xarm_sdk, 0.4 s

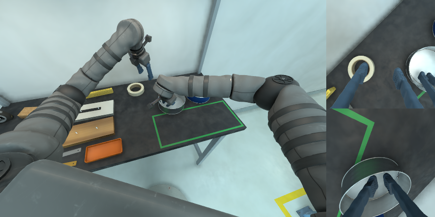R 567 113 36, 46 7 -89, 41 87 28, 14. L 638 254 166, 35 0 -94, -40 -90 -15, 60. Camera 94 18 562, 62 15 -77, 24 -97 0
right.set_servo_cartesian([567.0, 113.2, 35.9, 162.5, 21.8, 147.9])
right.set_gripper_position(96)
left.set_servo_cartesian([637.6, 254.0, 165.6, -170.8, -18.2, -27.1])
left.set_gripper_position(412)

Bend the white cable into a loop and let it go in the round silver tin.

right.set_servo_cartesian([567.0, 113.0, 36.2, 162.5, 22.2, 147.7])
left.set_servo_cartesian([637.7, 255.1, 166.5, -170.5, -18.0, -27.2])
